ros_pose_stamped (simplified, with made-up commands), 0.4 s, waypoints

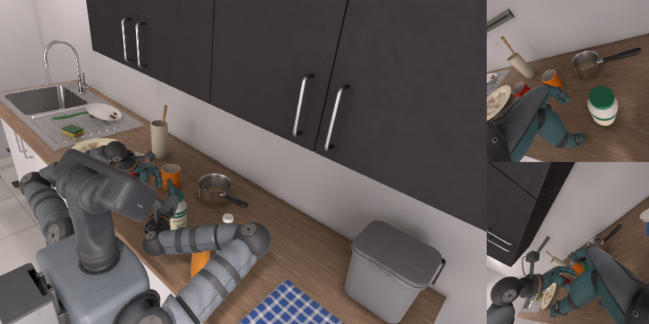R 316 211 265, 7 100 0, 100 -7 -4, 96, tips 15 -12 123, 21 106 124, 4 106 125, -13 106 121, -28 104 102. L 388 329 162, 7 -23 -97, -88 -48 5, 72, tips 15 -3 124, 23 -90 125, 6 -90 125, -10 -41 66, -21 -39 60. Camera -140 -519 872, 66 56 -51, 68 -73 9
right_pose: {position: {x: 0.3158, y: 0.2109, z: 0.2653}, orientation: {x: -0.527, y: -0.470, z: -0.506, w: 0.495}}
right_gripper: {position: 0.0960}
right_thumb: {thumb_x: 0.0150, thumb_y: -0.0118, thumb_z: 0.1228}
right_index: {index_x: 0.0210, index_y: 0.1062, index_z: 0.1240}
right_middle: {middle_x: 0.0036, middle_y: 0.1063, middle_z: 0.1254}
right_ring: {ring_x: -0.0129, ring_y: 0.1063, ring_z: 0.1214}
right_little: {little_x: -0.0279, little_y: 0.1041, little_z: 0.1023}
left_pose: {position: {x: 0.3884, y: 0.3288, z: 0.1621}, orientation: {x: 0.855, y: -0.505, z: 0.088, w: 0.080}}
left_gripper: {position: 0.0719}
left_thumb: {thumb_x: 0.0153, thumb_y: -0.0033, thumb_z: 0.1242}
left_index: {index_x: 0.0234, index_y: -0.0899, index_z: 0.1254}
left_middle: {middle_x: 0.0064, middle_y: -0.0904, middle_z: 0.1253}
left_ring: {ring_x: -0.0103, ring_y: -0.0407, ring_z: 0.0664}
left_little: {little_x: -0.0214, little_y: -0.0394, little_z: 0.0595}

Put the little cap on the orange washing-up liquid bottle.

right_pose: {position: {x: 0.3237, y: 0.2032, z: 0.3019}, orientation: {x: -0.498, y: -0.516, z: -0.483, w: 0.503}}
right_thumb: {thumb_x: 0.0151, thumb_y: -0.0123, thumb_z: 0.1235}
right_index: {index_x: 0.0211, index_y: 0.1070, index_z: 0.1240}
right_middle: {middle_x: 0.0037, middle_y: 0.1072, middle_z: 0.1249}
right_ring: {ring_x: -0.0128, ring_y: 0.1064, ring_z: 0.1213}
right_little: {little_x: -0.0278, little_y: 0.1050, little_z: 0.1017}
left_pose: {position: {x: 0.3589, y: 0.3297, z: 0.0506}, orientation: {x: 0.847, y: -0.531, z: 0.000, w: -0.002}}
left_gripper: {position: 0.0722}
left_thumb: {thumb_x: 0.0152, thumb_y: -0.0027, thumb_z: 0.1243}
left_index: {index_x: 0.0233, index_y: -0.0898, index_z: 0.1255}
left_middle: {middle_x: 0.0064, middle_y: -0.0902, middle_z: 0.1253}
left_ring: {ring_x: -0.0103, ring_y: -0.0406, ring_z: 0.0658}
left_little: {little_x: -0.0210, little_y: -0.0394, little_z: 0.0597}
